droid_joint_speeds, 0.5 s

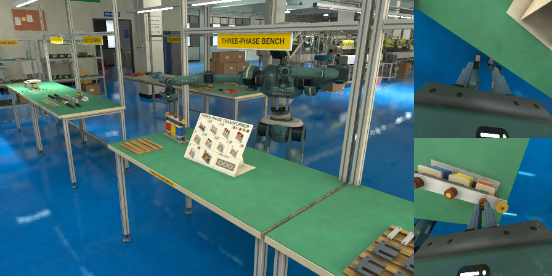R joints 61 86 -64 46 -89 87 138, 305 -744 999, 1 1 -100, 2 -100 -1, 9. L joints 107 36 -93 106 -75 93 -110, 420 123 1124, 0 0 -100, 0 -100 0, 43. Torso joints 461. Base. Camera 2178 600 1506, -83 -46 -30, -48 88 0

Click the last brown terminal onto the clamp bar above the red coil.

[-0.06, -0.01, -0.03, -0.02, 0.06, -0.07, -0.01, 0.99, 0.00, 0.00, 0.00, 0.00, 0.00, 0.00, 0.00, 0.61, 0.000, 0.000, 0.000, 0.000]
